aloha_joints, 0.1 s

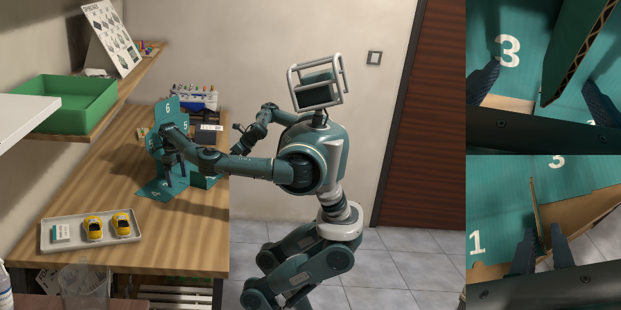R joints 87 44 -89 141 49 -100 100, 402 -148 851, 64 -8 -77, -13 -99 0, 19. L joints 86 6 -80 48 88 -105 35, 549 65 817, -22 3 -97, -13 -99 0, 105. Torso joints 242. Base. Camera -78 1632 1630, 23 -90 -38, -96 -28 7
[1.497, 0.108, -1.393, 0.844, 1.536, -1.836, 0.616, 0.95, 1.517, 0.773, -1.552, 2.460, 0.850, -1.738, 1.747, 0.17, 0.242, 0.000, 0.000, 0.000]

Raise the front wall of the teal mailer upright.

[1.474, 0.097, -1.404, 0.814, 1.536, -1.832, 0.599, 0.95, 1.516, 0.771, -1.552, 2.453, 0.851, -1.734, 1.743, 0.14, 0.241, 0.000, 0.000, 0.000]
